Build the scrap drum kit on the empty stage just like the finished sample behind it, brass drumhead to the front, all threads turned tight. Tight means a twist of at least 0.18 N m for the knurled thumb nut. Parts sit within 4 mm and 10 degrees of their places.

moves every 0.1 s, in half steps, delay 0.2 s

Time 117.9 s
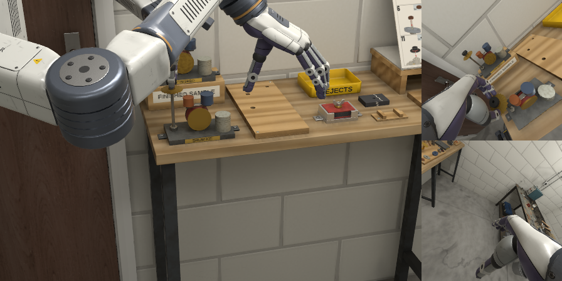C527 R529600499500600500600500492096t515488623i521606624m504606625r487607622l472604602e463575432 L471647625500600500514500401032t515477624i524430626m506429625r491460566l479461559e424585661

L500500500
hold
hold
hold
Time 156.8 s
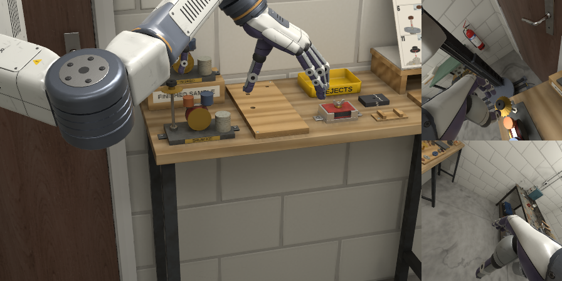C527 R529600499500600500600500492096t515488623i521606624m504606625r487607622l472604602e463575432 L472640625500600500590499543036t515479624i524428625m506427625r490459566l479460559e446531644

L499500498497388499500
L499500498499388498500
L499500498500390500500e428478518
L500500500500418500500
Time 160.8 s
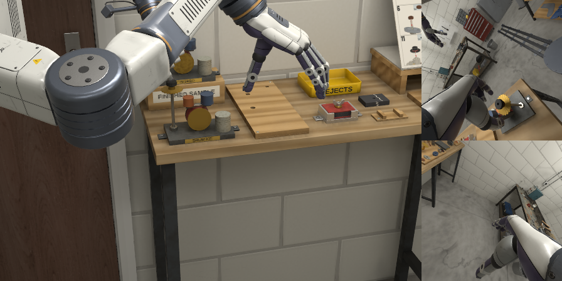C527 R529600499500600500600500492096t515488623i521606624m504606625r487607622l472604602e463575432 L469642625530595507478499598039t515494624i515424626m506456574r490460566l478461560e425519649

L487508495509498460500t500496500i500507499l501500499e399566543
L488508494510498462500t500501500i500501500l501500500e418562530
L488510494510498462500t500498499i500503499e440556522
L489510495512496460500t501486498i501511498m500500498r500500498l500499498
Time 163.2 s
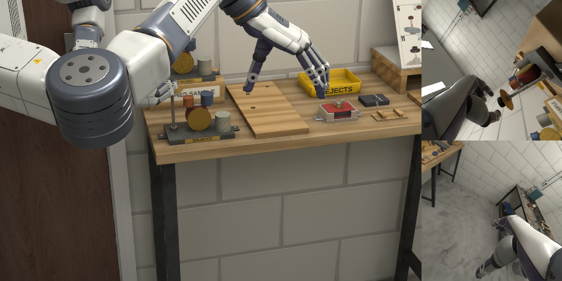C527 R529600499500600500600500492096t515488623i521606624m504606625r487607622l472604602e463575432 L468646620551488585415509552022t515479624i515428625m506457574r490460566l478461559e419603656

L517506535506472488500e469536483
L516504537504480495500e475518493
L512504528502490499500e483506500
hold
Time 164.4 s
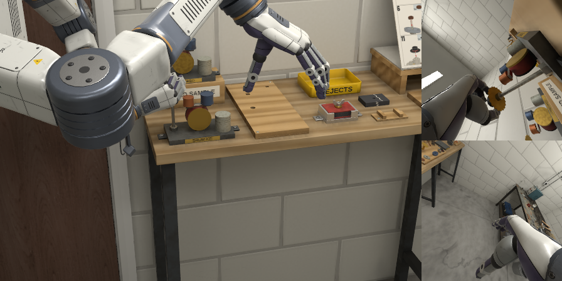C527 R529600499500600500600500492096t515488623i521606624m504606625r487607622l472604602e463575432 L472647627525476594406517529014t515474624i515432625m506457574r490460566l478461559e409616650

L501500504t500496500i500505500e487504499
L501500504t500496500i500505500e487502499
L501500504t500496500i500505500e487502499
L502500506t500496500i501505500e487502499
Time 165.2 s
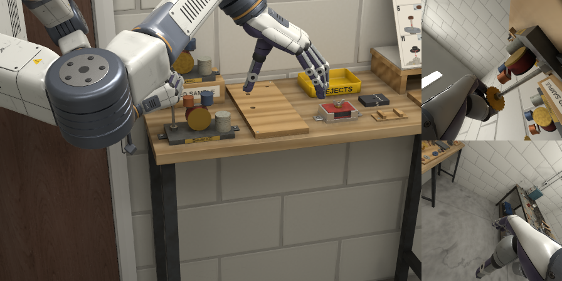C527 R529600499500600500600500492096t515488623i521606624m504606625r487607622l472604602e463575432 L473647629525476594406517529002t515466625i516442626m506457574r490460566l478461559e404617650

L501502502t503474489i505524488m500500497
Lt503474489m500500497r500500497
Lt503473487i504521489m500500497r500500497l501500498
Lt504471485i505524487m500500497l501500498
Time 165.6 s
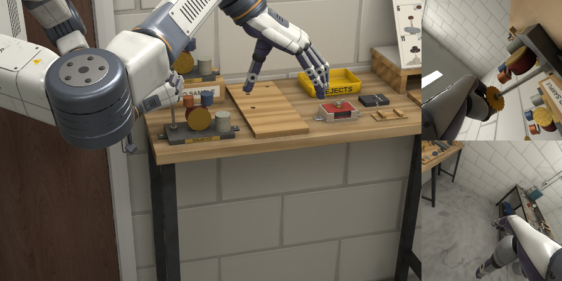C527 R529600499500600500600500492096t515488623i521606624m504606625r487607622l472604602e463575432 L473647629525476594406517529000t516463623i517448623m506456571r490460563l479461557e402618650

Lt504471486m500500497r500500497l500500498
Lt504473487m500500497r500500497l500500498
L498506501501512502500m500500497l500500498
L500506500501528502500m500500497r500499497l500499498
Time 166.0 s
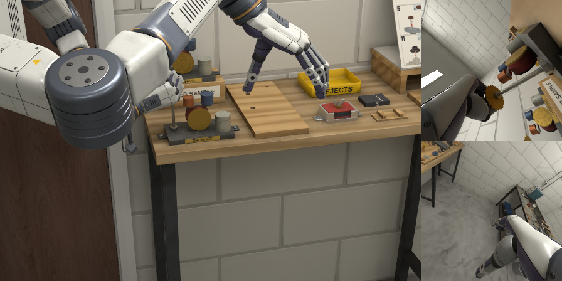C527 R529600499500600500600500492096t515488623i521606624m504606625r487607622l472604602e463575432 L473647629525476594406518529000t516460622i517448623m506456568r490460560l479460555e402618650

L500506500499538503500
L498506501499540503500m500500497l500499499
L498506501501542502500
L500506500501542502500m500499498r500499499l500499499
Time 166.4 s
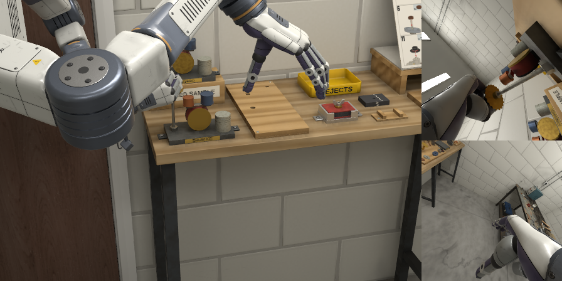C527 R529600499500600500600500492096t515488623i521606624m504606625r487607622l472604602e463575432 L474647629541476588413518546000t515459622i517448623m506456565r490459557l479460552e401612654

L499506498501542502500
L499506498501542502500r500499499
L499506498501542502500r499498499
L500504500501542502500
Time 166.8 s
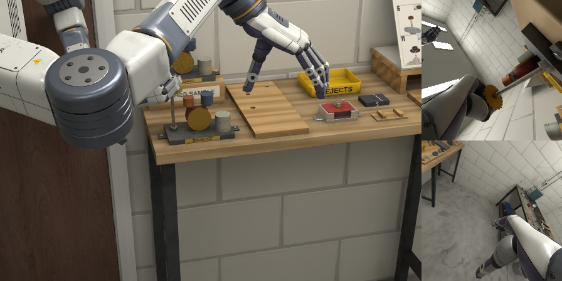C527 R529600499500600500600500492096t515488623i521606624m504606625r487607622l472604602e463575432 L474647628564476573429518568000t515459621i517449623m506454563r490458556l478458551e401602659

L499504498500542500500
L499506498500542500500
L499506498501542502500
L498506501503544501500
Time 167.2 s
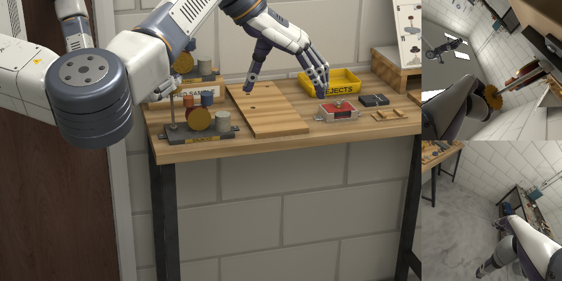C527 R529600499500600500600500492096t515488623i521606624m504606625r487607622l472604602e463575432 L475647627581476553450518585000t515459621i517449623m506454562r490457556l478458551e402593663

L497506499502544499500t506476488
L497506499500542500500
L499506498501542502500
L497506499501542502500i505523488
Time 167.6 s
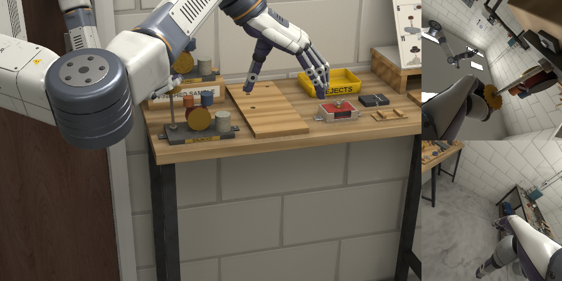C527 R529600499500600500600500492096t515488623i521606624m504606625r487607622l472604602e463575432 L476647626593475528475517595000t515459621i517449623m506454562r490457556l478458551e404587665

L497506499500530500500
L498506501500516500500
hold
L496506501
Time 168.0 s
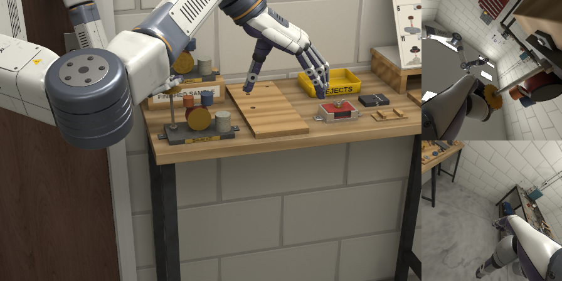C527 R529600499500600500600500492096t515488623i521606624m504606625r487607622l472604602e463575432 L476647625597476507497517598000t515459622i517449623m506453562r490457556l478458551e405585665

hold
Lt504484494i503515493
L494506502t501497499i501503499m500500501
L491506501t500502500i500498500
L490506500t500503500i499496500
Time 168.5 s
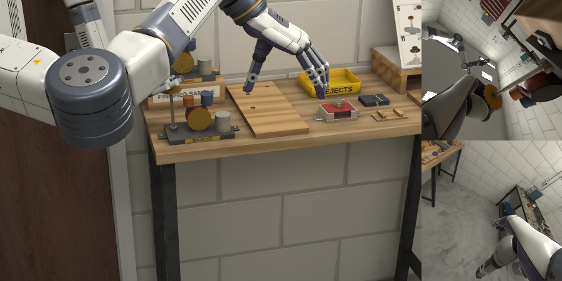C527 R529600499500600500600500492096t515488623i521606624m504606625r487607622l472604602e463575432 L476647625597476506498517599000t515459622i517449623m506453562r490457556l478458551e405584665

L491506501t500508500i499492500m500501501r500501501l500501501
L493504500t500519501i498481501m500501504r500501502l500500503
L496502501t500518502i498481502m500503508r500502506l500501503
L496500501t500511502i499488502m500502508r500501504l501503504
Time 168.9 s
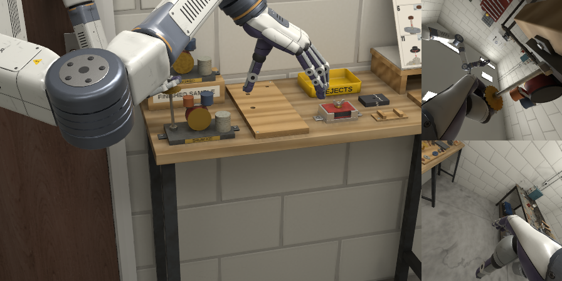C527 R529600499500600500600500492096t515488623i521606624m504606625r487607622l472604602e463575432 L475647625597476506498517599002t515465622i516443623m506454563r490458556l478459552e405584665

L496500501m500501504r501503504l501502505
Lm500500502r500501505l500500503
L497500499m500500502l500499503
L497500499l501500502
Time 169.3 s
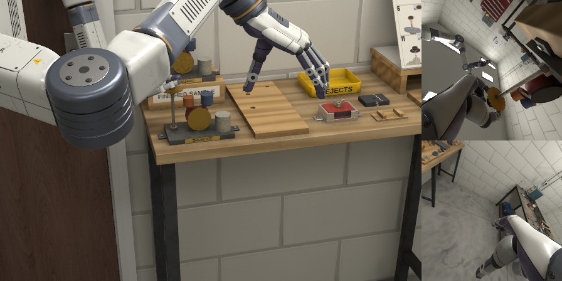C527 R529600499500600500600500492096t515488623i521606624m504606625r487607622l472604602e463575432 L474648625597476506498517599023t515480624i515427626m506456571r490460562l478461557e404585665

L497500499500494500500m500500502l501500501
L499500498500480500500m500500502r500500501l501500501
L499500496500466500500
L499500496500460500500
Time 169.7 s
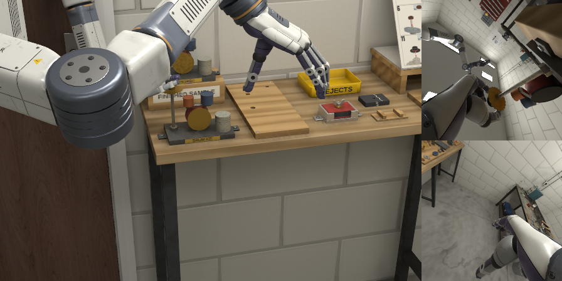C527 R529600499500600500600500492096t515488623i521606624m504606625r487607622l472604602e463575432 L473648625597476508496517598023t515479624i515427626m506456573r490460566l479461559e404584665

L499500496500460500500
L501500497500460500500
L501500497500460500500
L502502496500460500500
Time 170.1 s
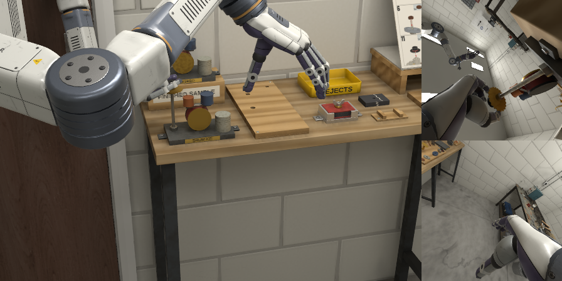C527 R529600499500600500600500492096t515488623i521606624m504606625r487607622l472604602e463575432 L473647625592476530473517595023t515479624i515427626m506456574r490460566l479461560e403587665

L502502496500460500500
L501500497500460500500
L501500497500460500500
L501500497500458500500e496546481
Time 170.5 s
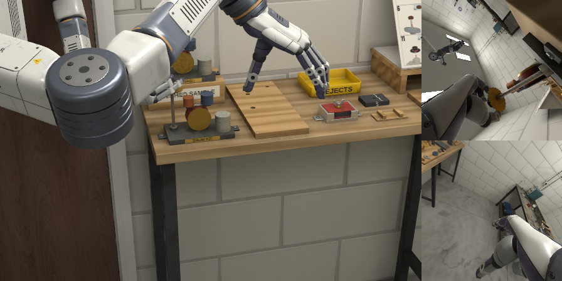C527 R529600499500600500600500492096t515488623i521606624m504606625r487607622l472604602e463575432 L473648626580476554448517584023t515479624i515427626m506456574r490460566l479461560e401594663

L501502497500460500500
L503502498500460500500
L503500498500460500500
L502500496500460500500
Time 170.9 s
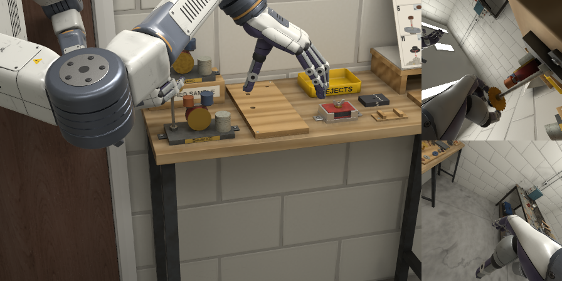C527 R529600499500600500600500492096t515488623i521606624m504606625r487607622l472604602e463575432 L473648626562476575427517566023t515479624i515427626m506456574r490460566l479461560e400603659

L501500497500460500500
L502500499500460500500
L502500499500464500500e490552461
L502500499
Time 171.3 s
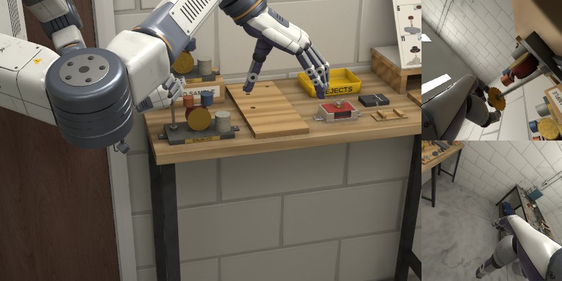C527 R529600499500600500600500492096t515488623i521606624m504606625r487607622l472604602e463575432 L472648626539476589412517544023t515479624i515427626m506456574r490460566l479461560e400614653

hold
L500500500500500500500
hold
hold
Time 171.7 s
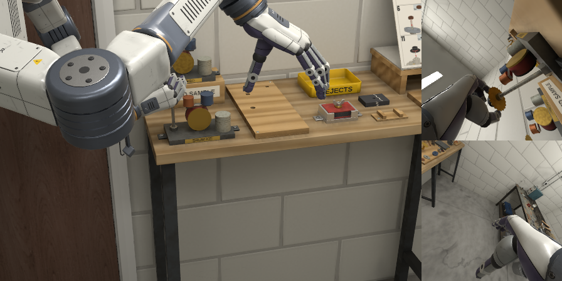C527 R529600499500600500600500492096t515488623i521606624m504606625r487607622l472604602e463575432 L472648626525476594406517529023t515479624i515427626m506456574r490460566l479461560e398621647

hold
hold
L501498502
hold
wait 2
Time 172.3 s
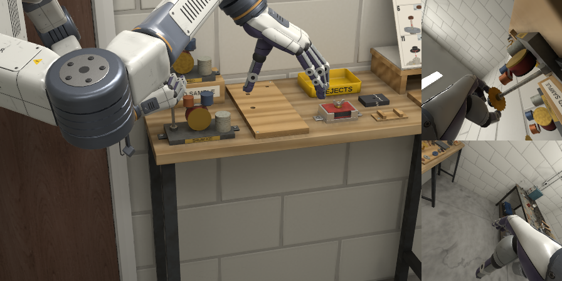C527 R529600499500600500600500492096t515488623i521606624m504606625r487607622l472604602e463575432 L472648627525476594406516529023t515479624i515427626m506456574r490460566l479461560e398621647

L503502501t500495500i500507500
L502502503e489506495
L503502505t500495500i500507499e482506495
L501500504t500496500i500507499e482504495
L501500504t500496500i500506500
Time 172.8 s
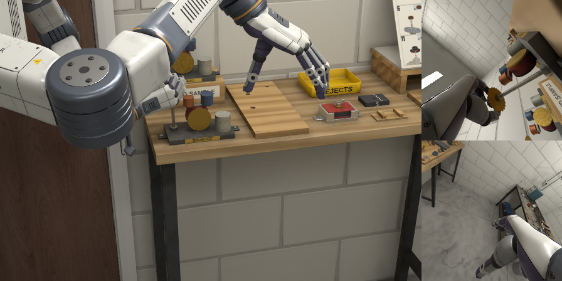C527 R529600499500600500600500492096t515488623i521606624m504606625r487607622l472604602e463575432 L472648627525476594406517529016t515475624i515432626m506456574r490460566l479461560e398621647

L501500504t500496500
Lt500496500i500504500
L501500504t500496500i501506500
L501500504t500496500i501506500
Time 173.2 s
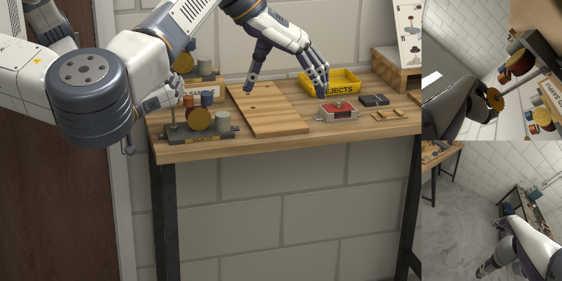C527 R529600499500600500600500492096t515488623i521606624m504606625r487607622l472604602e463575432 L473648628525476594406517529009t515471624i515439626m506456574r490460566l479461560e396621647

L502500506t500495500i501505500
Lt501494499i501506498
L501500504t502482493i503518492m500500498r500499498l500500498
Lt504470487i506529485m500500497r500500497
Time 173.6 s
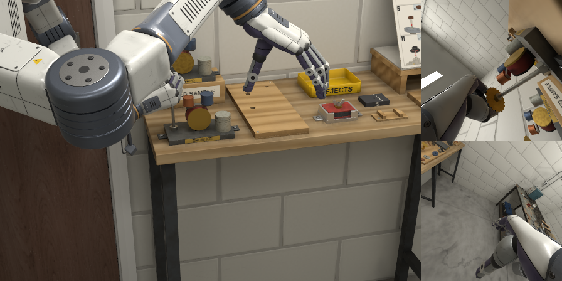C527 R529600499500600500600500492096t515488623i521606624m504606625r487607622l472604602e463575432 L473648629525476594406517529004t515468625i516442626m506456574r490460566l479461560e396621647

Lt504468484i506530483m500500497l501500497
L501502502t504469486i506526486m500500497r500500497
Lt504471487i505523488m500500497r500500497l501499498
Li505522488m500500497l500500498
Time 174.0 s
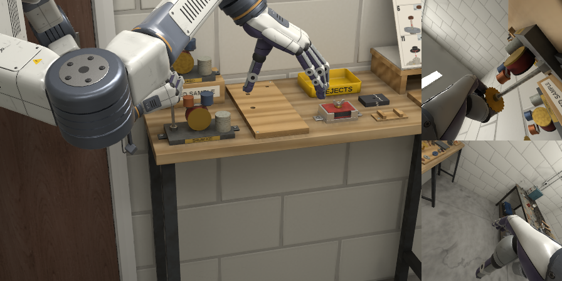C527 R529600499500600500600500492096t515488623i521606624m504606625r487607622l472604602e463575432 L473648629525476594406517529000t516465623i517450623m506455569r490460564l479460557e396620648

Lm500500497r500500497l500500498
hold
L500502500500508500500m500500498r500499497l500499498
L500502500500522500500
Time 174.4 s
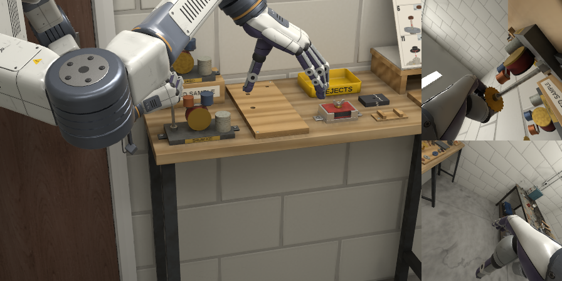C527 R529600499500600500600500492096t515488623i521606624m504606625r487607622l472604602e463575432 L473648629525476594406516529000t515464623i517450623m506454566r490460561l479460555e396620648

L500502500500536500500
L500502500500540500500t505472487m500501499r500499498l500499498
L501502502500542500500
L500502500500542500500
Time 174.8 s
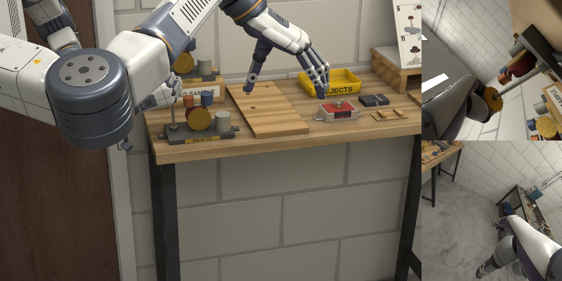C527 R529600499500600500600500492096t515488623i521606624m504606625r487607622l472604602e463575432 L474648629540476589412516544000t515463622i517451623m506453564r490459558l478459553e395616651

L500502500500542500500i504521489m500502500r500499499
L500502500500542500500
L500502500500542500500
L498502501500542500500
